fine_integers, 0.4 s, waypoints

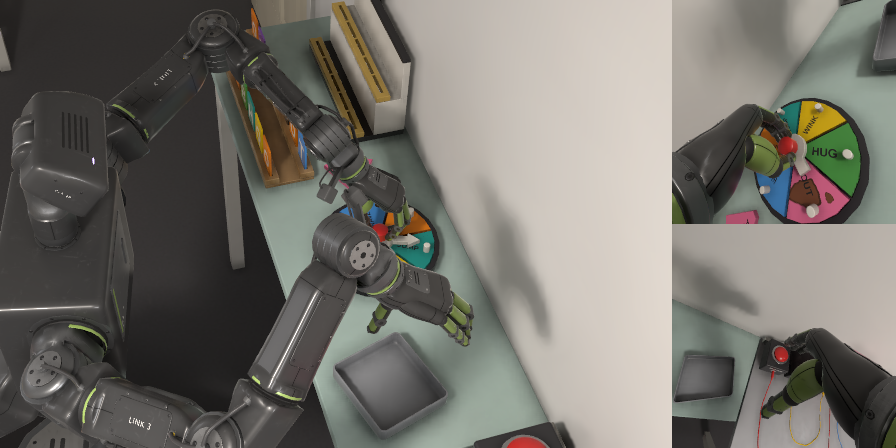R 534 -217 322, 0 0 -100, 100 0 0, 96, tips 15 -12 123, 21 106 124, 4 106 125, -13 107 122, -28 104 102. L 535 178 56, -1 0 -100, -97 24 1, 21, tips 15 -29 124, 24 -66 125, 6 -66 125, -10 -42 56, -22 -42 51. Camera 341 -1017 1478, 6 65 -76, 100 -7 2
53355,-21677,32224,-22209,-22213,36,9600,1495,-1195,12309,2112,10564,12424,394,10617,12530,-1255,10667,12163,-2816,10435,10223,53473,17840,5613,19281,-24655,-92,2142,1546,-2919,12365,2383,-6565,12464,569,-6557,12461,-1020,-4192,5609,-2181,-4165,5106

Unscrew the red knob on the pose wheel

53367,-21731,32193,-22211,-22217,25,9600,1493,-1193,12310,2112,10562,12425,393,10616,12531,-1256,10666,12164,-2816,10434,10224,53473,17850,5413,27534,-14971,-117,720,1847,-6002,11068,2154,-5276,12036,574,-5027,11818,-1060,-4221,5595,-2120,-4092,5130
